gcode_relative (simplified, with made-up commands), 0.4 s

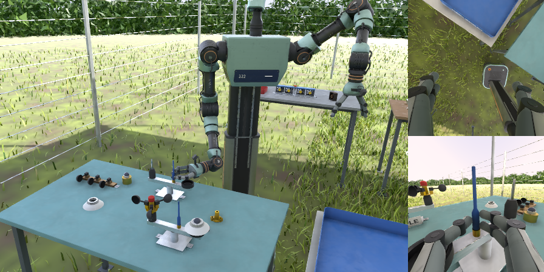R 303 -420 108, 43 -90 -4, -90 -43 2, 12, tips 0 -15 146, 12 14 146, -12 14 147. L 411 363 451, 0 0 -100, 0 -100 0, 126, tips 0 75 145, 12 -74 147, -12 -74 147. Base. Camera 1755 -443 885, -93 10 -36, 10 99 2

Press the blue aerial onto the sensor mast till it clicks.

T1 G91 G1 X2.0 Y-2.5 Z1.8 A9.6 B4.1 C-3.5 S27.7
T1 M100 (thumb) 0.0 -7.2 0.1
T1 M100 (index) 0.0 7.0 0.1
T1 M100 (middle) 0.0 8.1 0.1
